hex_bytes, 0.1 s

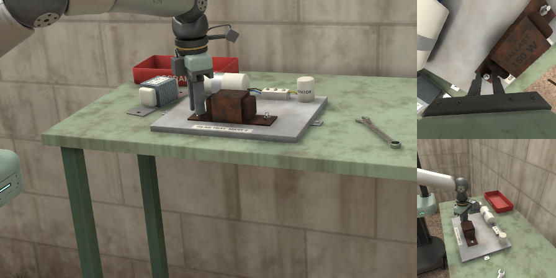R -61 471 1388, 0 100 0, 35 0 -94, 22. Camera 1388, -3 37 93, 100 8 0

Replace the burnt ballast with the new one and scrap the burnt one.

800800800800800800C09
